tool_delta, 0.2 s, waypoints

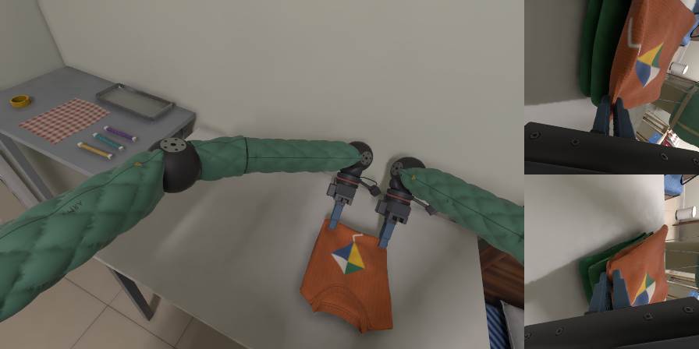R 394 642 388, -25 73 -64, -27 -68 -68, 7. L 262 642 441, -25 73 -63, -27 -68 -68, 7. Base. Camera 711, 6 71 70, 100 -9 0

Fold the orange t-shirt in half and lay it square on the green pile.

R500494496497500500501 L501494496497500500498 B500500500
